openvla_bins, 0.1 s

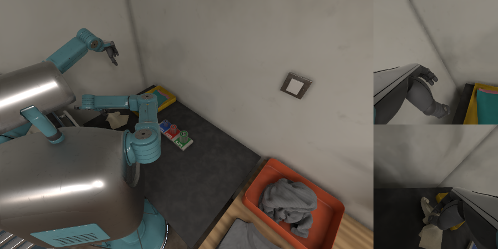R -480 -62 1051, -7 64 77, 14 -75 64, 0, tips 16 39 123, 16 55 124, 7 45 63. L -401 -373 982, 20 47 86, 20 84 -51, 67, tips 15 -6 124, 22 -88 125, 4 -88 125. Base. Camera 903, 1 -65 -76

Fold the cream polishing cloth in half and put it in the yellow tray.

133 129 125 128 128 128 0 128 128 128 128 128 128 128 128 128 128 128 128 128 128 128 178 128 128 128 128 128 128 128 128 128 128 128 128
